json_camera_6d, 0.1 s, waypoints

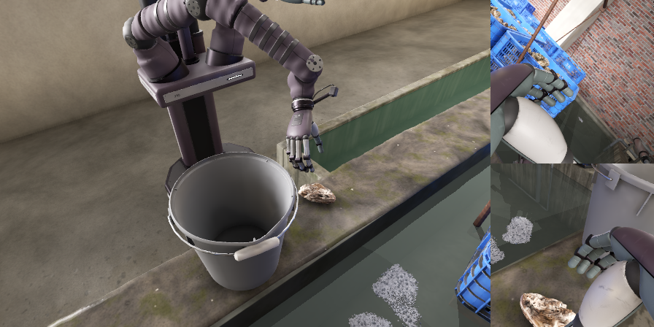R 215 -16 819, 39 82 41, -51 57 -65, 88, tips 15 -10 140, 21 93 140, 4 93 141, -13 93 136, -27 96 121. L 135 -457 709, -11 70 -70, -98 5 21, 114, tips 15 24 137, 21 -109 141, 4 -109 141, -13 -110 136, -28 -111 118. Camera 685, -9 -77 -64
{"right": {"position": [0.215, -0.016, 0.819], "rotation": [0.768, -0.047, -0.639, -0.506, 0.567, -0.650], "gripper": 0.088, "thumb": [0.015, -0.010, 0.140], "index": [0.021, 0.093, 0.140], "middle": [0.004, 0.093, 0.141], "ring": [-0.013, 0.093, 0.136], "little": [-0.027, 0.096, 0.121]}, "left": {"position": [0.135, -0.457, 0.709], "rotation": [-0.185, -0.710, -0.680, -0.977, 0.055, 0.208], "gripper": 0.114, "thumb": [0.015, 0.024, 0.137], "index": [0.021, -0.109, 0.141], "middle": [0.004, -0.109, 0.141], "ring": [-0.013, -0.110, 0.136], "little": [-0.028, -0.111, 0.118]}}

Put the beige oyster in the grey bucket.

{"right": {"position": [0.215, -0.004, 0.838], "rotation": [0.766, -0.015, -0.643, -0.524, 0.565, -0.638], "gripper": 0.088, "thumb": [0.015, -0.010, 0.140], "index": [0.021, 0.093, 0.140], "middle": [0.004, 0.093, 0.141], "ring": [-0.013, 0.094, 0.136], "little": [-0.027, 0.096, 0.121]}, "left": {"position": [0.135, -0.457, 0.708], "rotation": [-0.186, -0.710, -0.679, -0.976, 0.056, 0.209], "gripper": 0.114, "thumb": [0.015, 0.024, 0.137], "index": [0.021, -0.109, 0.141], "middle": [0.004, -0.109, 0.141], "ring": [-0.013, -0.110, 0.136], "little": [-0.028, -0.111, 0.118]}}
